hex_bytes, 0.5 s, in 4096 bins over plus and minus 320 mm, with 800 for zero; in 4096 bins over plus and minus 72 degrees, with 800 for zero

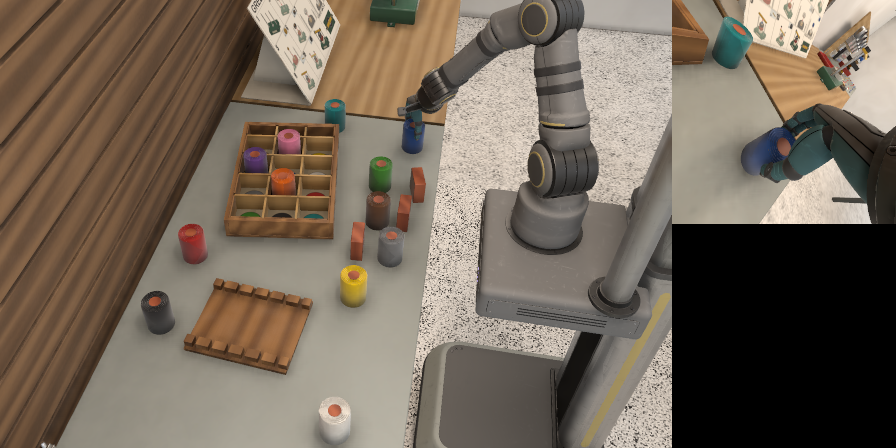R 188 1017 1329, 0 100 0, -18 0 98, 47, tips 13 8 104, 18 68 106, 3 67 105. Base. Camera 1878, 0 71 70, 100 0 0

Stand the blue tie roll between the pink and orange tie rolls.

8D97D071480080179A9E28028237F97FB7E37FE7FE7E77FE800800800
